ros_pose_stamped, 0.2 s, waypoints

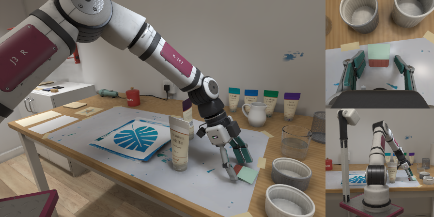R 947 171 26, 33 -29 -90, -78 -62 -8, 77. Camera 660 -252 387, 16 93 -33, 98 -19 -7
pose: {position: {x: 0.9475, y: 0.1713, z: 0.0262}, orientation: {x: 0.874, y: -0.429, z: 0.221, w: 0.060}}
gripper: {position: 0.0775}

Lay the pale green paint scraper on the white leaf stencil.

pose: {position: {x: 0.9474, y: 0.1714, z: 0.0222}, orientation: {x: 0.874, y: -0.429, z: 0.221, w: 0.060}}
